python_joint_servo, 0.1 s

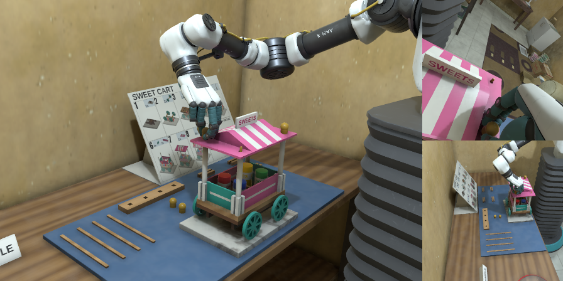R joints 16 59 101 98 -98 -66, 388 -389 269, 0 0 -100, 9 100 0, 9, tips 15 34 124, 24 57 126, 6 59 125, -10 43 56, -22 41 51. Torso joints 448. Base. Camera 1022 394 617, -60 -72 -34, -78 63 3
arm.servo_j([0.271, 1.035, 1.756, 1.716, -1.711, -1.147])
arm.gripper.move(0.009)
arm.move_thumb(0.015, 0.034, 0.124)
arm.move_index(0.024, 0.057, 0.126)
arm.move_middle(0.006, 0.059, 0.125)
arm.move_ring(-0.010, 0.043, 0.056)
arm.move_little(-0.022, 0.041, 0.051)
torso.move(0.448)
base.move(0.000, 0.000, 0.000)

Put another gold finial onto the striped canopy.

arm.gripper.move(0.007)
arm.move_thumb(0.015, 0.033, 0.124)
arm.move_index(0.024, 0.056, 0.126)
arm.move_middle(0.006, 0.058, 0.125)
arm.move_ring(-0.010, 0.044, 0.055)
arm.move_little(-0.021, 0.041, 0.051)
